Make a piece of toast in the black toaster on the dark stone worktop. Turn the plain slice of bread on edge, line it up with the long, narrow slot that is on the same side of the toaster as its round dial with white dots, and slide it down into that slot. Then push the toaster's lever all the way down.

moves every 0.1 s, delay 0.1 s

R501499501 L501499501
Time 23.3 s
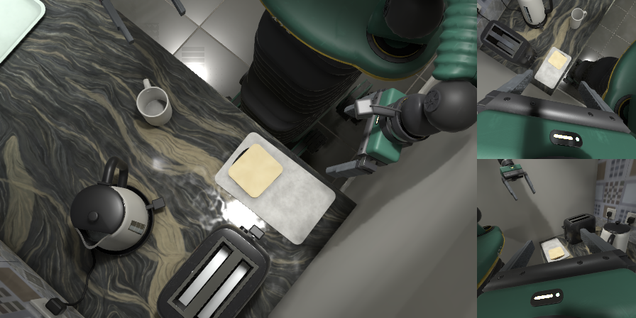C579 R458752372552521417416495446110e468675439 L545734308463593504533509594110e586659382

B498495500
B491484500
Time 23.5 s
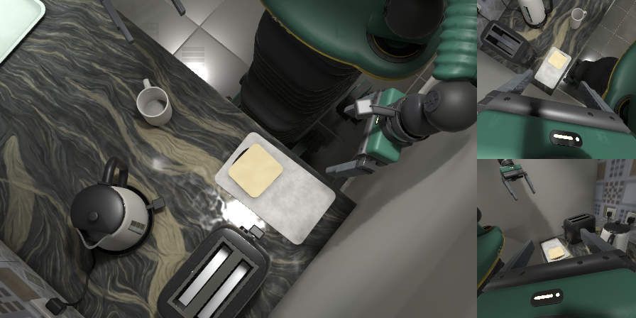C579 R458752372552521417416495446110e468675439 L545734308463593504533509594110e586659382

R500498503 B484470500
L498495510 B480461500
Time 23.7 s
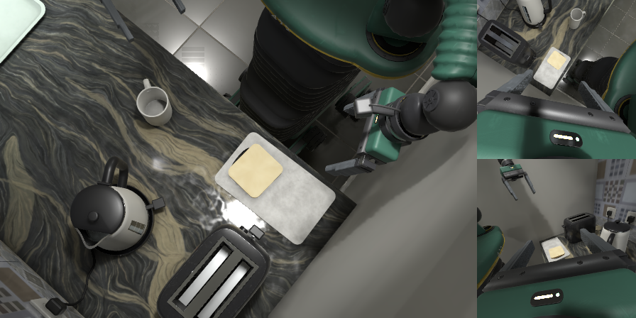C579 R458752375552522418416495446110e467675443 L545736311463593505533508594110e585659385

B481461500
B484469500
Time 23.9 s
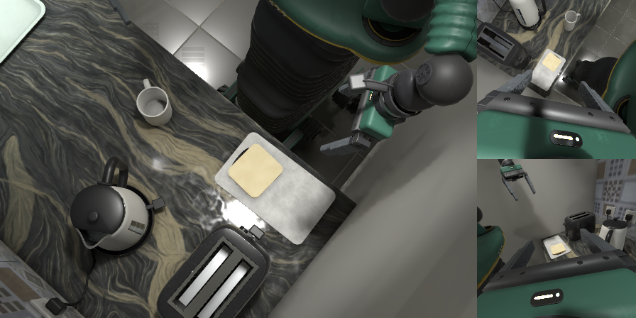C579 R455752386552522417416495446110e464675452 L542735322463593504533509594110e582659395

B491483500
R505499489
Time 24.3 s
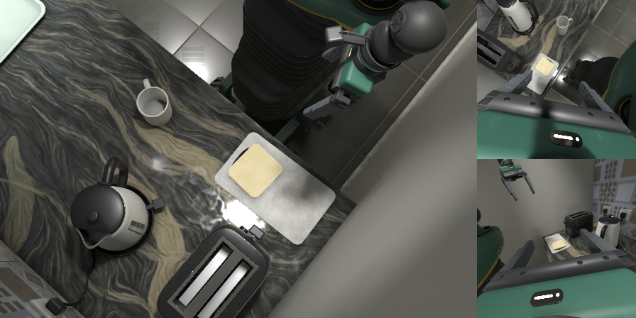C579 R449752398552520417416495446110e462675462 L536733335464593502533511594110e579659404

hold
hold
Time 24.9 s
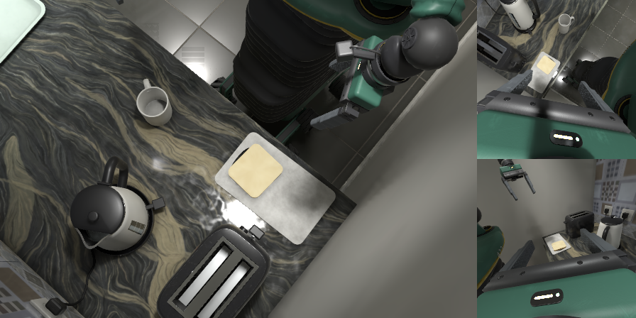C579 R452752394552521417416495446110e462675461 L539734331463593503533510594110e579659403

hold
R504498499 L501507493495506502500 B500500500
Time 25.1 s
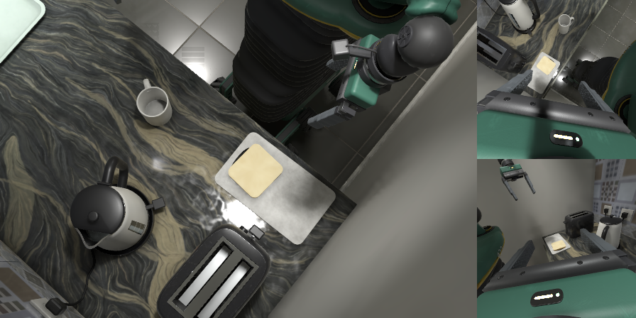C579 R451752394552521417416495446110e462675461 L538734331463593503533509594110e579659404

L497516489490513504500
L493522486486518505500
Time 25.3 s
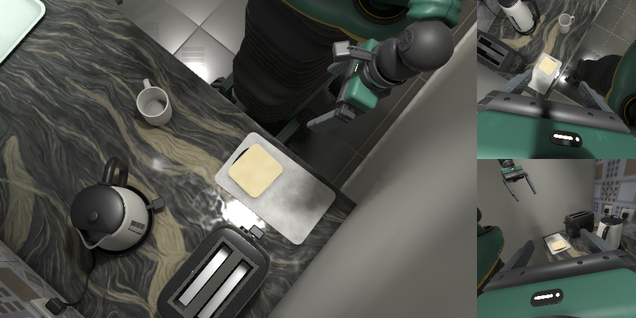C579 R452752394552521417416495446110e462675461 L538737329462592501538515591110e579659403

L491525484484520505495
L491527484483521504500
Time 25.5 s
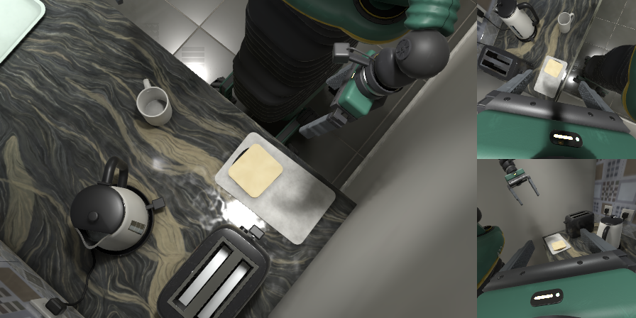C579 R452752394552521417416495446110e462675461 L536742325458591497550526583110e579659402

L491527484482520503496
L491526485481520502500
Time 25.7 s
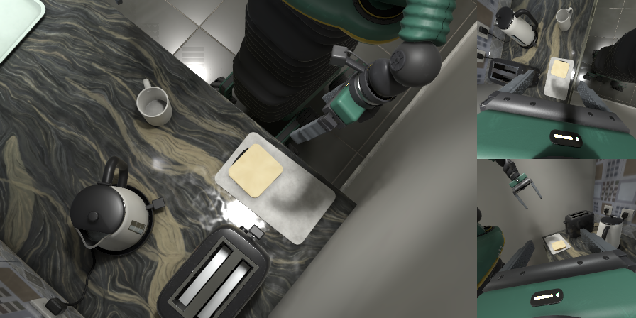C579 R452752394552521417416495446110e462675461 L534748322455589493562537570102e579659399

L491525487481519501500
L491525488481519500500
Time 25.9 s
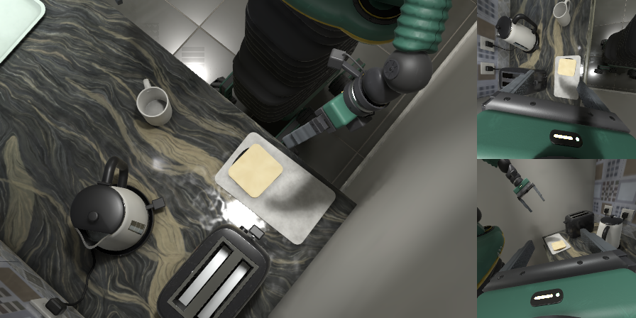C579 R452752394552521417416495446110e462675461 L532753319453588489568544558102e578659396

L490524489482518498495
L490523490482518496500
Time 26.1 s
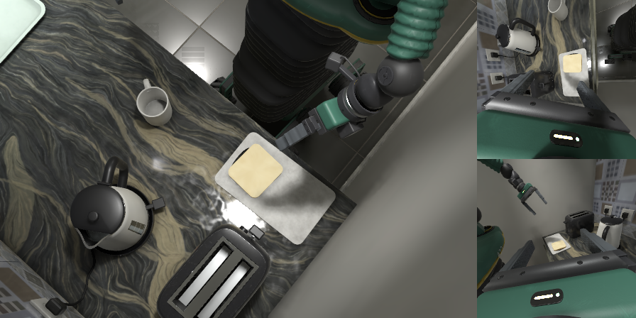C579 R452752394552521417416495446110e462675461 L529760316451585483577552537098e577659393

L490523491481518494500
L490522491481518492500
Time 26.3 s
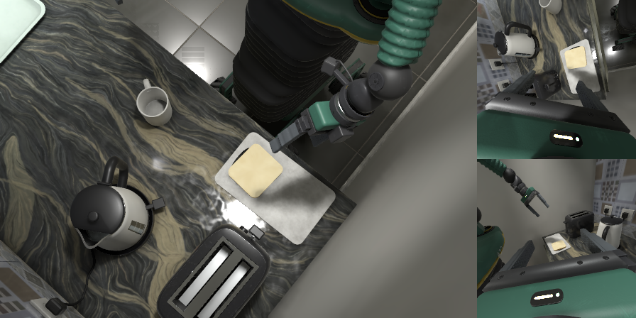C579 R452752394552521417416495446110e462675461 L527764314451585479582553524097e576659389

L489522492481518489495
L489523492480519486500
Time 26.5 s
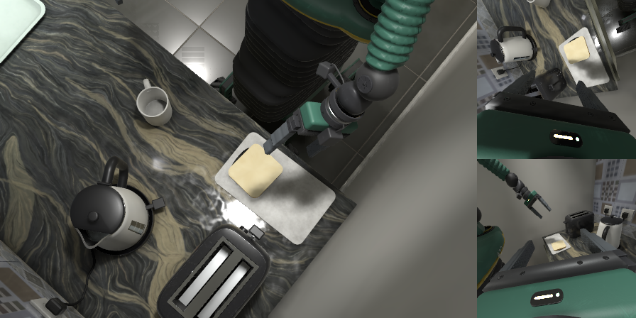C579 R452752394552521417416495446110e462675461 L524770311454585473588548500093e574659386

L489524493480519482500
L490523494481519479500
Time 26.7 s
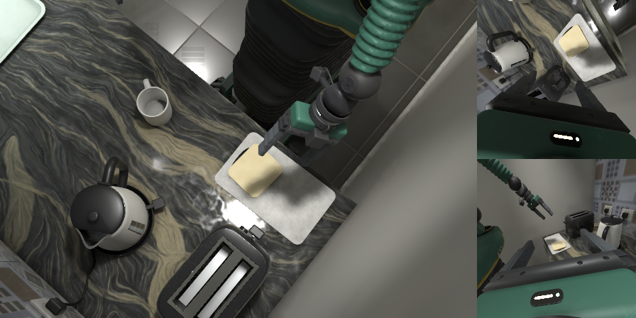C579 R452752394552521417416495446110e462675461 L522776310460585467591536481092e571660382

L491521496482519478495
L492519497484517479500
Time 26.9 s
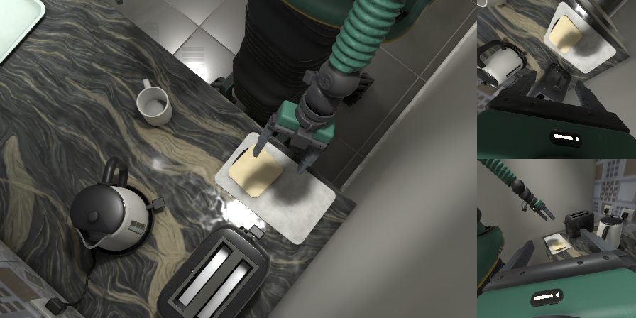C579 R452752394552521417416495446110e462675461 L520780309466586462592522468092e568661379

L493517497486515480500
L493518497487515479500e464511494
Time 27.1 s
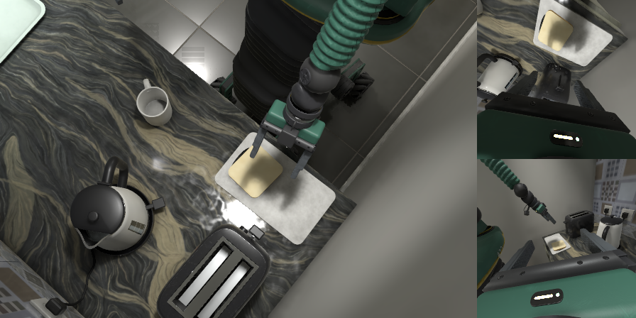C579 R452752394552521417416495446110e462675461 L518786308476586454588499452087e562663377

L493521497488517477500e462515493
L493523497489519475495
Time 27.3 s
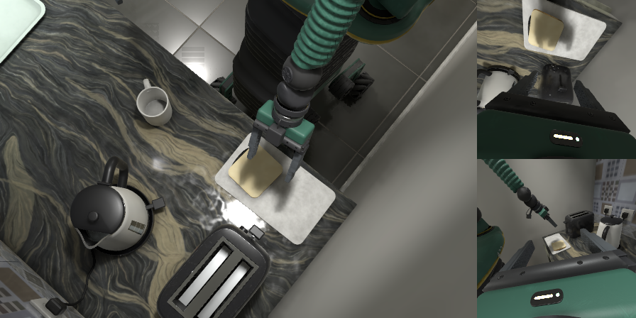C579 R452752394552521417416495446110e462675461 L516790307485585449580480443087e554665375

L493522496490519474500
L492522496491519473500
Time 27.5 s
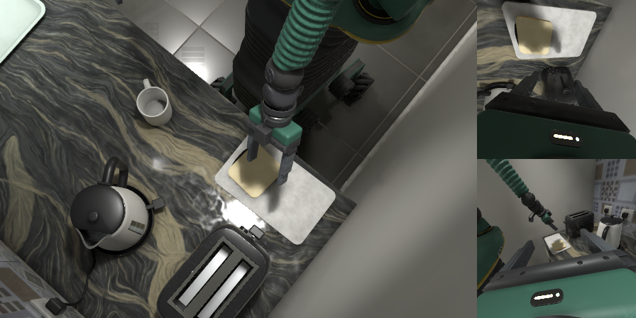C579 R452752394552521417416495446110e462675461 L514795306493583444565461435082e545669374

L492522497492519472500
L492521496492519472495
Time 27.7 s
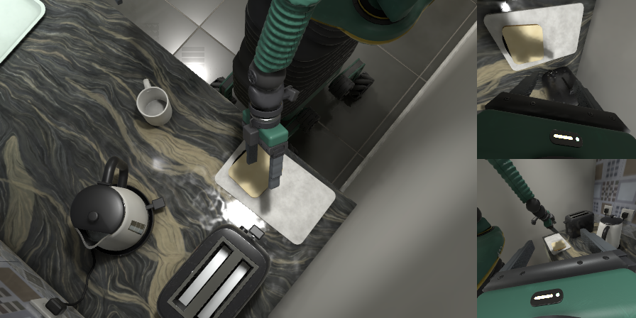C579 R452752394552521417416495446110e462675461 L512800305502580439545445430082e536675374

L491520496493519472500
L491520496495518471500
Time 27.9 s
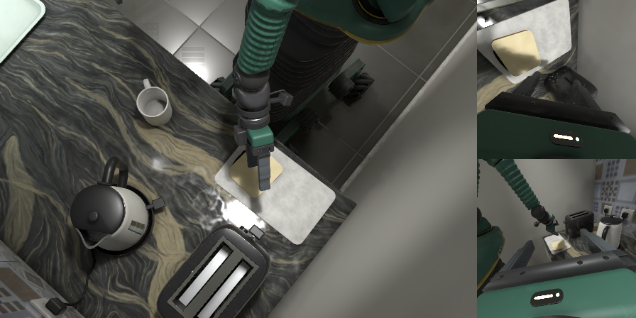C579 R451752394552521417416495446110e462675461 L510805304509575434522434428077e527681375

L491519496495518471500
L491517497496517472495
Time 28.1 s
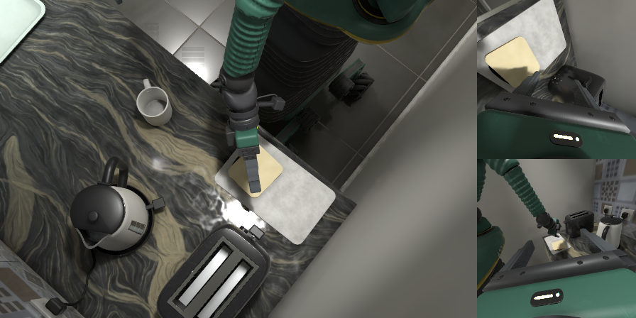C579 R451752394552521417416495446110e462675461 L508810303517570430497430429077e520689375

L492514497496515474500
L492512498497513477500
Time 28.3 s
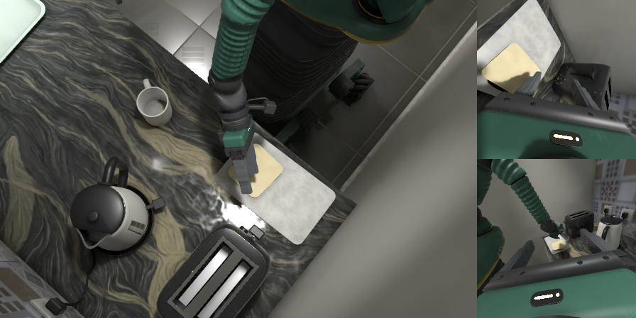C579 R451752394552521417416495446110e462675461 L506813302522564426474431433072e514696375

L494509498498510481500
L497506499499507487500e493517496
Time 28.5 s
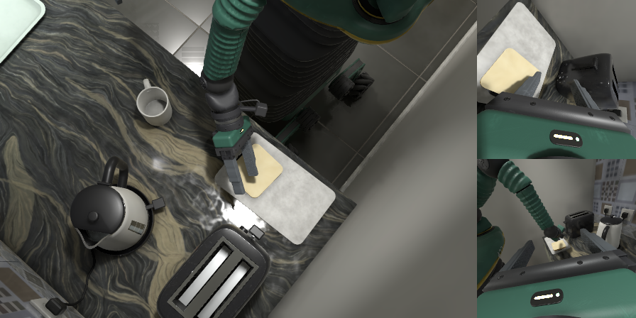C579 R451752394552521417416495446110e462675461 L504816302525559423461434436072e510703375

Le498507496
L502500499499501499497
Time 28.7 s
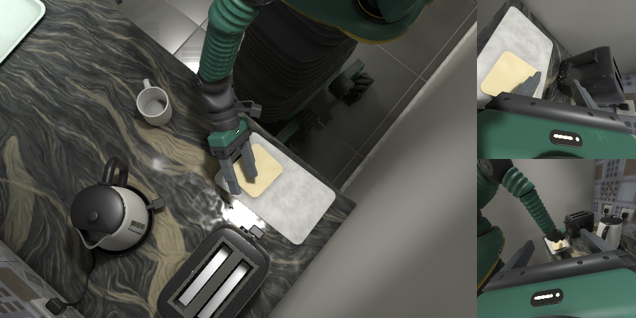C579 R451752394552521417416495446110e462674461 L503818302527556422449439439072e509707375

hold
L501498500500500501500
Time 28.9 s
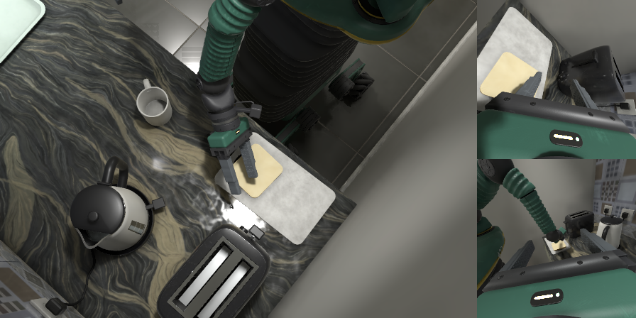C579 R452752394552521417416495446110e462675461 L503818302527555421449439440069e508707374

hold
hold
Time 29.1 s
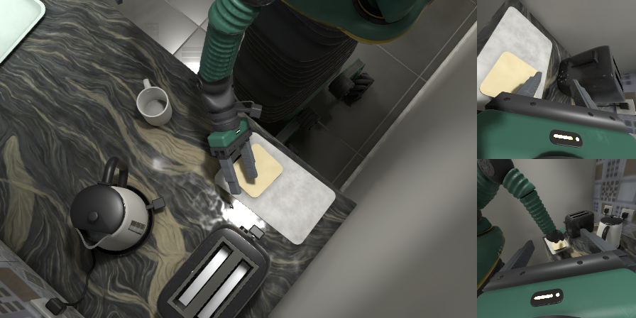C579 R452752394552521417416495446110e462675461 L503817302526555421449438440069e508707374

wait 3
L503498500
L503497500
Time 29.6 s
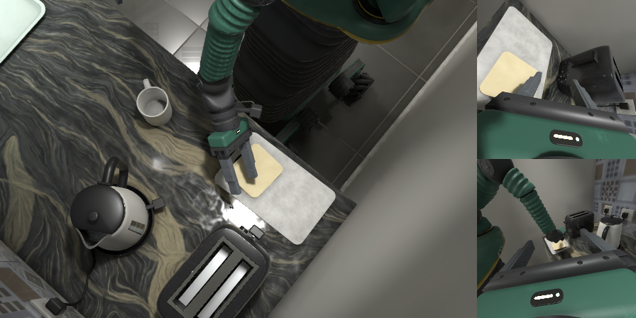C579 R451752394552521417416495446110e462675461 L503817302526555421449438440069e508707374

hold
hold
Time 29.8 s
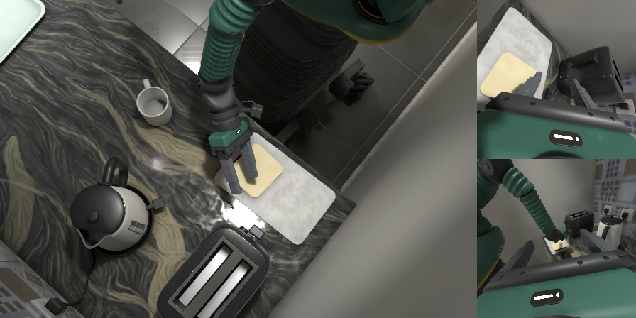C579 R451752394552521417416495446110e462675461 L503817302526556421449438440069e509707374

hold
L503506502500501500500
L503512504
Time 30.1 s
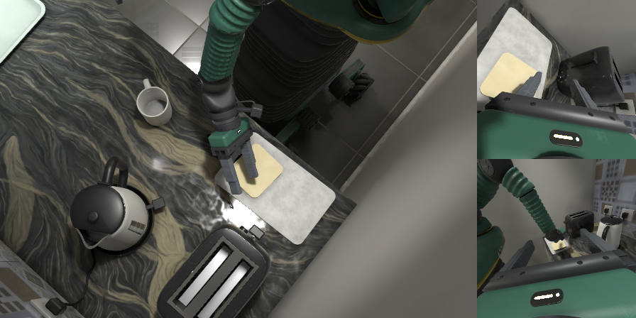C579 R452752394552521417416495446110e462675461 L504817302526556421449438440069e509707374

L503516505500501500500e496513495
L503518506e498514490
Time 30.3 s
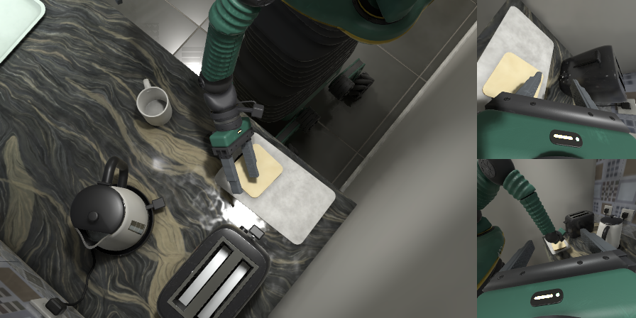C579 R452752394552521417416495446110e462675461 L504820302526555421449438440069e508709375

L503517504500501501500e498514492
L503514504
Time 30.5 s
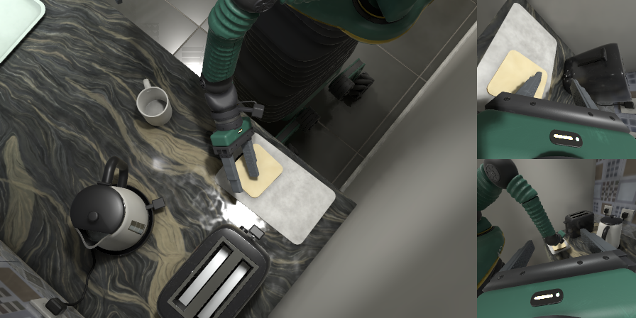C579 R451752394552521417416495446110e462674461 L504824304526555421448439440069e507712373

L508507508
L513501514
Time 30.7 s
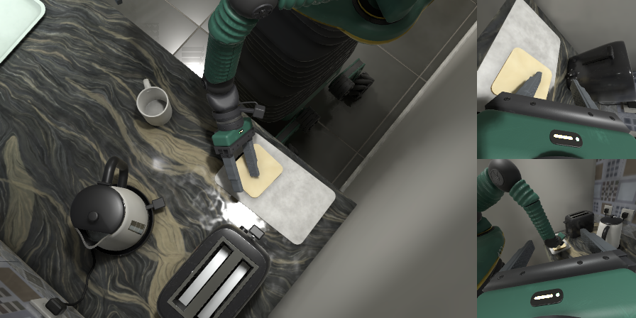C579 R451752394552521417416495446110e462675461 L505827304525555420448438441069e506714372

L518499519e501494502
L520499521
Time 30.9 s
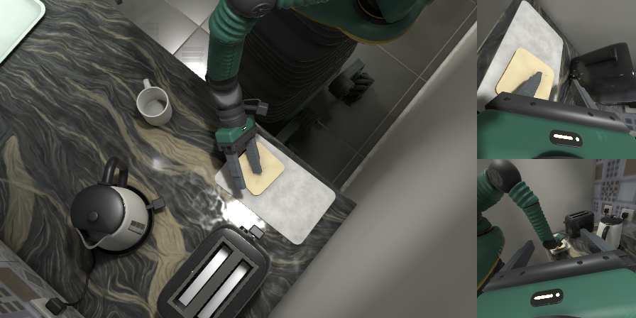C579 R451752394552521417416495446110e462675461 L507828307525555420448438441069e506714373

L521499521e501496501
L520499520
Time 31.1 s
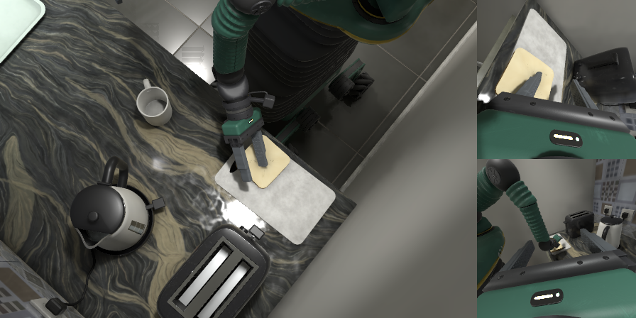C579 R451752394552521417416495446110e462675461 L511828312524556420448438441069e506713374

L518499517
L514499514e500500500
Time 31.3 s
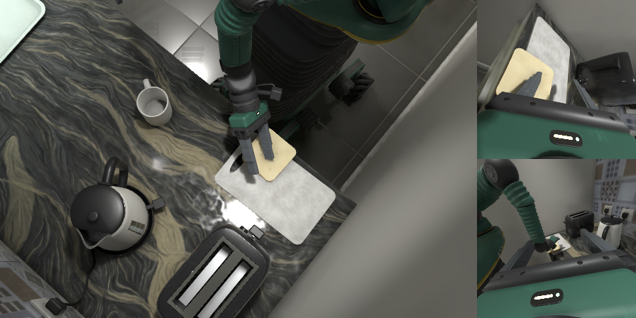C579 R452752394552521417416495446110e462675461 L515828316524556420448438441069e506712374

L508499508e501500495
L504499502
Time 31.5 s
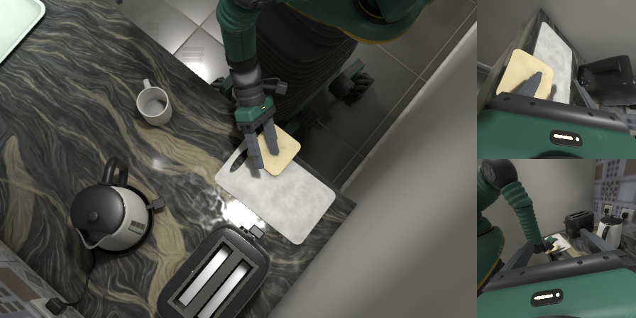C579 R452752394552521417416495446110e462675461 L517828319524555420448438441069e506712375

hold
hold
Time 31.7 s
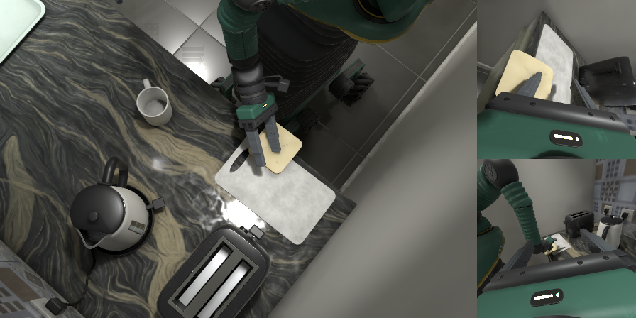C579 R452752394552521417416495446110e462674461 L518828320524555420448438441069e506712374

L504491504
L507485508498499500500
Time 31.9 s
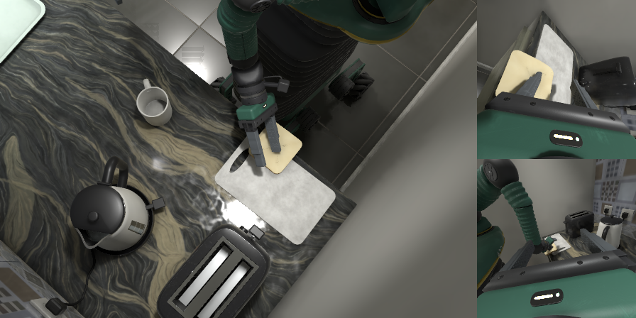C579 R451752394552521417416495446110e462674461 L519828320524556421448438441069e507712374

L514487515495497501500e500499502
L520493522492495503500e496511502
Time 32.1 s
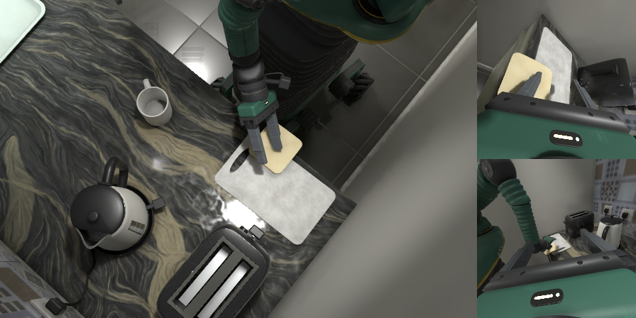C579 R451752394552521417416495446110e462674461 L520825322525555420448438441069e507709375

L523497526490493503500e494520499
L523498528489493503500e493527498
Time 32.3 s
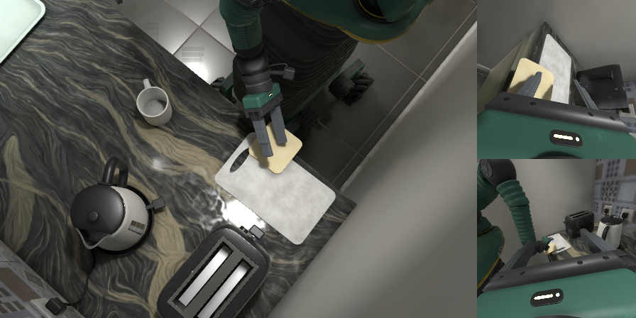C579 R452752394552521417416495446110e462674461 L523823326526551418452433443069e506711376

L523500528488493503500e492532497
L523504526487493504500e492539497
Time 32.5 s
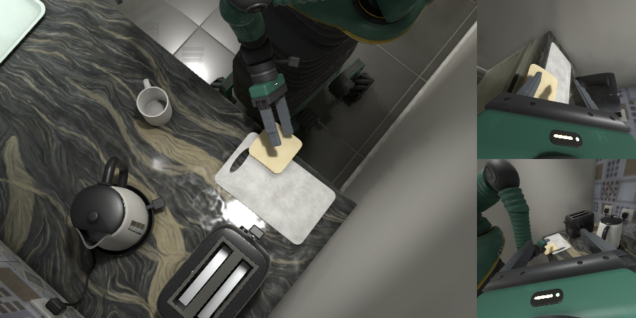C579 R452752394552521417416495446110e462675461 L528823333530545416456428446069e505716375

L518513520487493506500e494548496
Re499501500 L513522514486495508500e496554499
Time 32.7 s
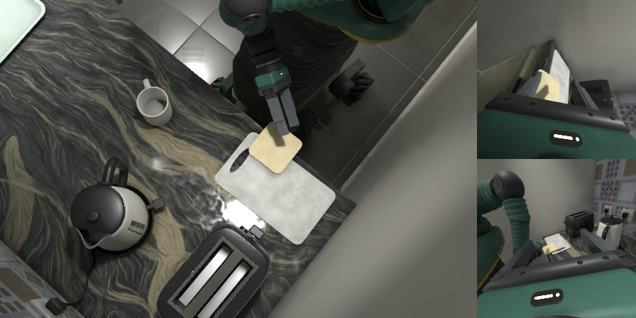C579 R451752394552521417416495446110e462674461 L533824339533537413461422452069e503724375

L507529507486497509500e500558500
L502530501488498509500e503551503
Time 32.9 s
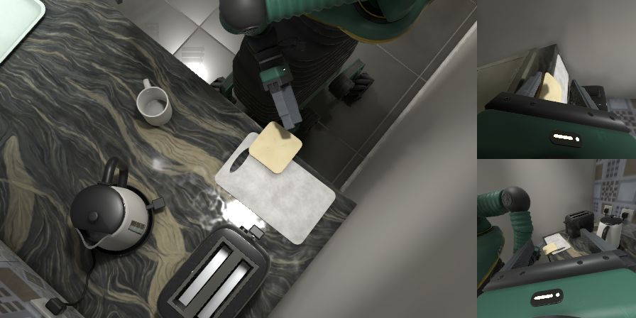C579 R452752394552521417416495446110e462674461 L535829342535530411468415459069e502736375

L494522490492498506500e504531500
L487511481496499503500
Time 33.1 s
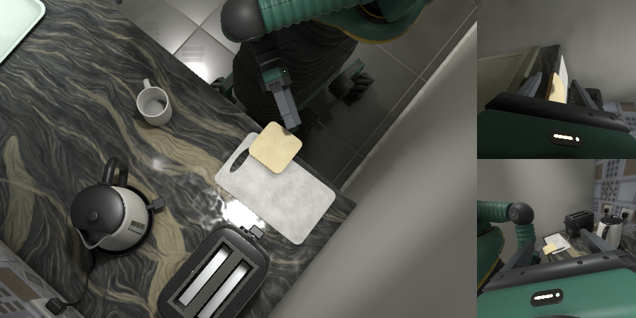C579 R451752394552521417416495446110e462675461 L536834342535525410472410465069e503748375

L485503479499500502500
L488499482500501501500e499494500
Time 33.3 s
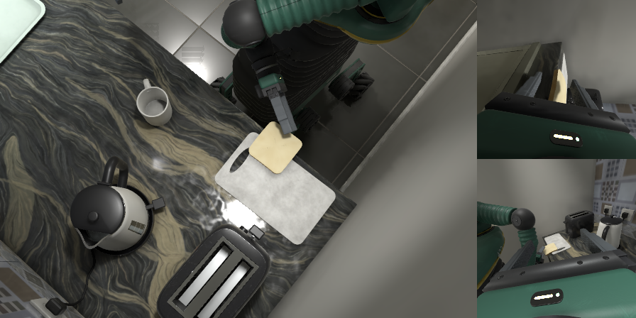C579 R452752394552521417416495446110e462675461 L533838338535520409476407470069e504751374

L494497491e498494503
L500496500500501500474e498495504
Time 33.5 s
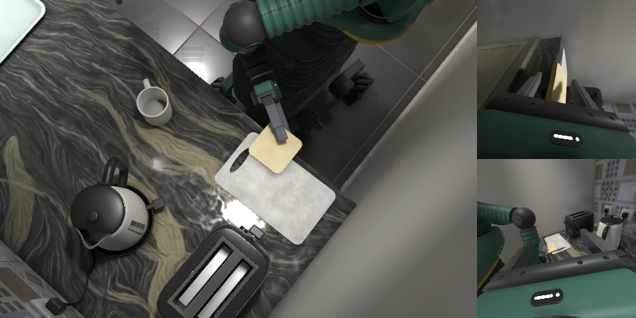C579 R451752394552521417416495446110e462674461 L530839334535520409477407471069e504750374

L503495504e499496501
L504495503500500500460e499495501
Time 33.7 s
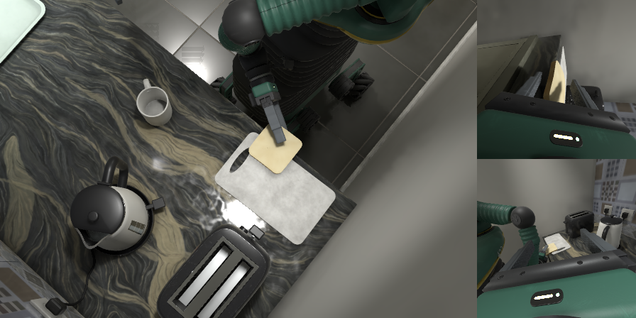C579 R451752394552521417416495446110e462675461 L529838334535520408477407471068e503749375

L504495503500500500463e499495501
L503496503e500498499
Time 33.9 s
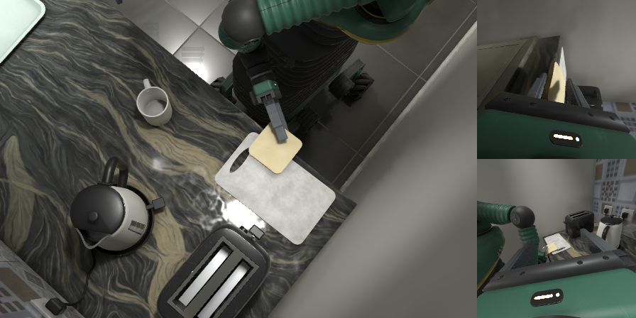C579 R452752394552521417416495446110e462675461 L530837335534520408477407471039e503748375

L502497502e500498499
L502498500
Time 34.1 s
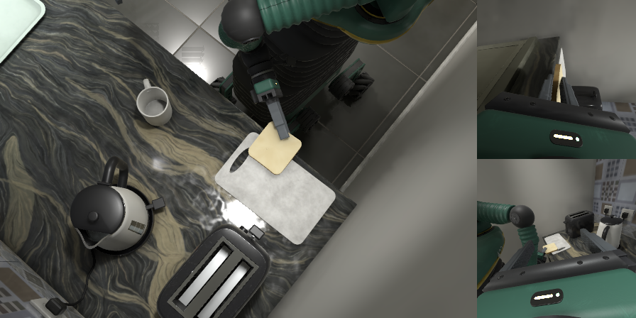C579 R452752394552521417416495446110e462675461 L530836335534520408477407471017e503748375

hold
hold
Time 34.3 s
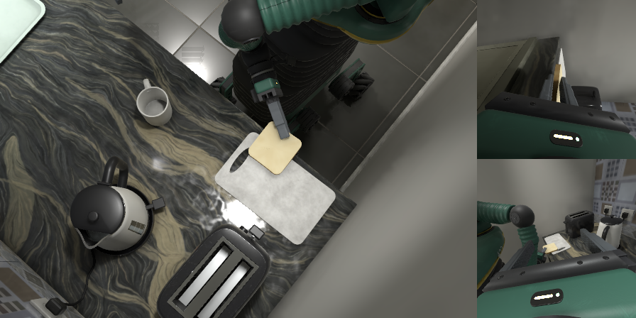C579 R451752394552521417416495446110e462675461 L530836335534520408477407471017e503748375

L501499500500500501497
L501499500500500501496
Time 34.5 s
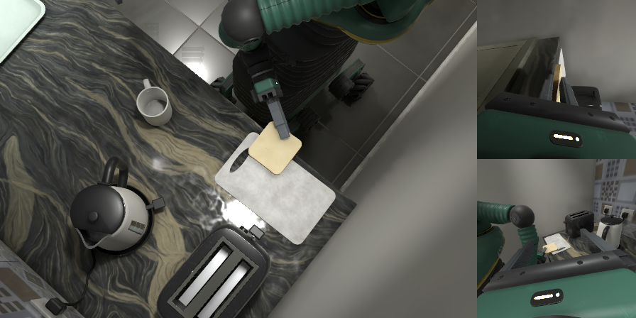C579 R452752394552521417416495446110e462675461 L530836335534520408477407471017e503748375

hold
L502499500500500500497
